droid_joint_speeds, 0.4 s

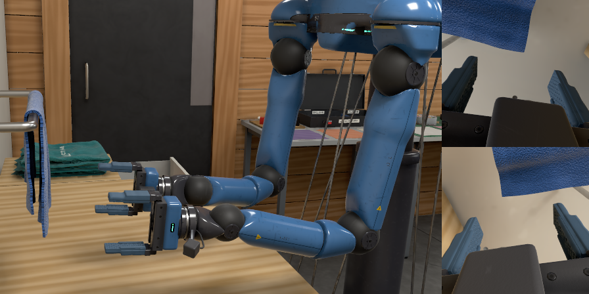R joints -28 7 97 -78 -37 -18, 651 -55 1017, 99 -13 8, -8 2 100, 90. L joints -4 3 103 8 -12 -98, 673 166 1021, 99 -10 8, 8 0 -100, 90. Torso joints 646. Base. Camera 857 1046 1384, -40 -89 -23, -91 40 4

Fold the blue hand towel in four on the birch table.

[0.08, 0.15, -0.43, -0.92, 0.12, 0.94, 0.04, -0.04, 0.14, -0.40, -0.18, 0.58, 0.16, 0.04, 0.000, 0.000, 0.000, 0.000]
